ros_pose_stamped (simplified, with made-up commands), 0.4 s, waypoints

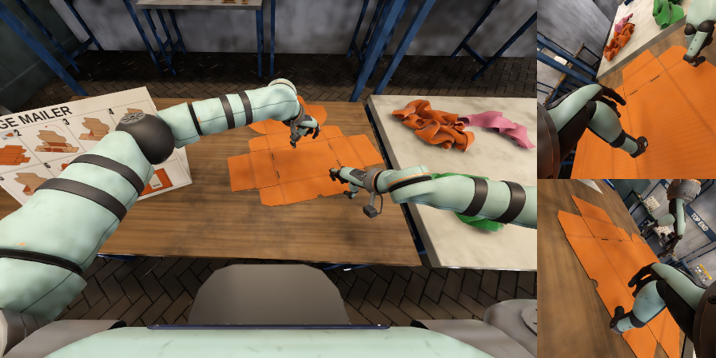R 408 -218 850, 8 5 -100, 84 54 9, 26, tips 13 13 91, 13 65 91, 5 37 62. L 551 -119 899, 0 0 -100, -49 87 0, 45, tips 13 0 101, 13 -79 102, 5 -37 62. Base. Head 0 50. Camera 142 -2 1337, 52 0 -86, 0 -100 0
right_pose: {position: {x: 0.4081, y: -0.2183, z: 0.8500}, orientation: {x: 0.478, y: 0.877, z: 0.040, w: 0.022}}
right_gripper: {position: 0.0258}
right_thumb: {thumb_x: 0.0126, thumb_y: 0.0128, thumb_z: 0.0908}
right_index: {index_x: 0.0134, index_y: 0.0654, index_z: 0.0912}
right_middle: {middle_x: 0.0051, middle_y: 0.0368, middle_z: 0.0621}
left_pose: {position: {x: 0.5511, y: -0.1192, z: 0.8993}, orientation: {x: 0.254, y: -0.967, z: -0.001, w: 0.001}}
left_gripper: {position: 0.0447}
left_thumb: {thumb_x: 0.0130, thumb_y: -0.0003, thumb_z: 0.1009}
left_index: {index_x: 0.0127, index_y: -0.0785, index_z: 0.1019}
left_middle: {middle_x: 0.0052, middle_y: -0.0367, middle_z: 0.0622}
base: {forward: 0.0000, left: 0.0000, turn_left: 0.000}
head: {pan: -0.001, tilt: 0.881}

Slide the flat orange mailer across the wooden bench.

right_pose: {position: {x: 0.4081, y: -0.2183, z: 0.8499}, orientation: {x: 0.477, y: 0.877, z: 0.041, w: 0.022}}
right_thumb: {thumb_x: 0.0127, thumb_y: 0.0126, thumb_z: 0.0908}
right_index: {index_x: 0.0132, index_y: 0.0649, index_z: 0.0914}
right_middle: {middle_x: 0.0050, middle_y: 0.0362, middle_z: 0.0626}
left_pose: {position: {x: 0.5759, y: -0.1339, z: 0.8640}, orientation: {x: 0.108, y: -0.994, z: 0.006, w: 0.000}}
left_gripper: {position: 0.0451}
left_thumb: {thumb_x: 0.0126, thumb_y: -0.0004, thumb_z: 0.1011}
left_index: {index_x: 0.0126, index_y: -0.0783, index_z: 0.1013}
left_middle: {middle_x: 0.0052, middle_y: -0.0368, middle_z: 0.0622}
base: {forward: 0.0000, left: -0.0002, turn_left: 0.000}
